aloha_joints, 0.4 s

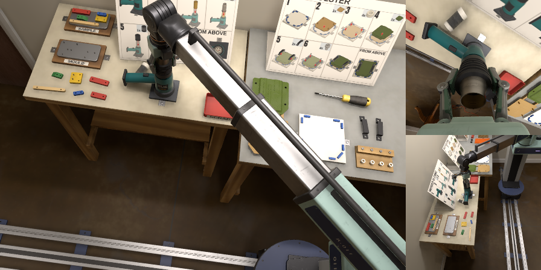R joints 43 94 217 216 0 -94 -167, 704 -609 958, 0 -1 -100, -83 -55 0, 58. Torso joints 634. Base. Camera 566 11 1860, -2 -40 -92, -99 -12 7
[0.750, 1.639, 0.217, 0.216, -0.001, -1.632, -2.907, 0.60, 0.634, 0.000, 0.000, 0.000]

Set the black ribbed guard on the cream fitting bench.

[0.750, 1.655, 0.217, 0.216, 0.000, -1.645, -2.933, 0.50, 0.635, 0.000, 0.000, 0.000]
